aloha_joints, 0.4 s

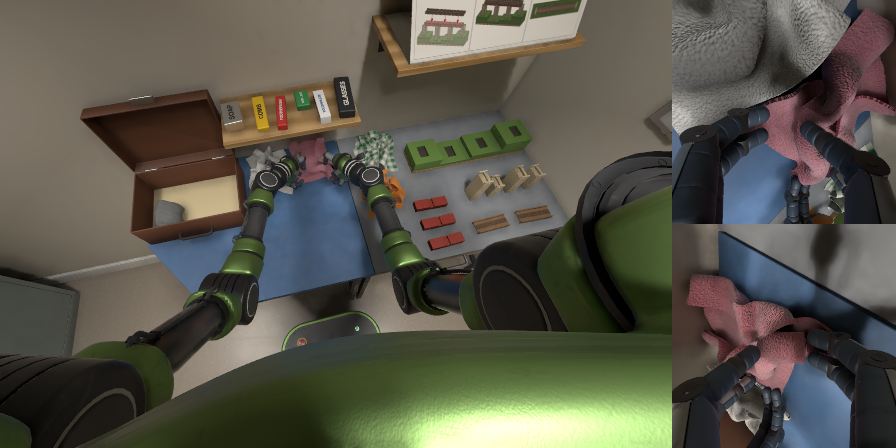R joints 1 7 74 78 -28 96, 668 -136 37, 53 28 -80, -71 -37 -60, 45, tips 0 -32 146, 12 30 147, -12 30 147. L joints -17 19 61 63 -25 110, 683 -29 28, 38 -31 -87, 66 -56 49, 29, tips 0 24 145, 12 -22 146, -12 -22 146. Torso joints 686. Base. Camera 92 -15 869, 40 -10 -91, -24 -97 0
[-0.288, 0.335, 1.057, 1.107, -0.432, 1.916, 0.23, 0.000, 0.024, 0.145, 0.012, -0.022, 0.146, -0.012, -0.022, 0.146, 0.010, 0.127, 1.298, 1.366, -0.493, 1.682, 0.36, 0.000, -0.032, 0.146, 0.012, 0.030, 0.147, -0.012, 0.030, 0.147, 0.686, 0.000, 0.000, 0.000]

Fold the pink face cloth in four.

[-0.296, 0.303, 1.096, 1.088, -0.430, 1.938, 0.25, 0.000, 0.024, 0.145, 0.012, -0.025, 0.147, -0.012, -0.025, 0.148, 0.009, 0.108, 1.323, 1.330, -0.504, 1.715, 0.36, 0.000, -0.031, 0.146, 0.012, 0.030, 0.147, -0.012, 0.031, 0.147, 0.686, 0.000, 0.000, 0.000]
